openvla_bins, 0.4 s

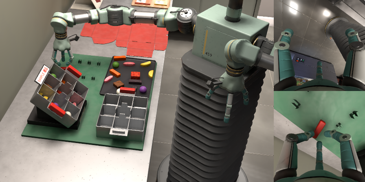R -385 -152 2182, -4 80 60, 14 60 -79, 31, tips 0 -24 146, 20 12 145, -20 12 145. L 335 55 1554, -4 80 59, -76 -41 51, 142, tips 0 82 147, 71 -41 147, -71 -41 147. Base. Camera 1259, 4 -81 -59

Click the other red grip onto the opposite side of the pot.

127 148 143 127 128 129 66 128 126 129 131 130 130 125 130 130 128 128 128 128 128 128 255 128 128 128 128 128 128 128 128 128 128 128 128
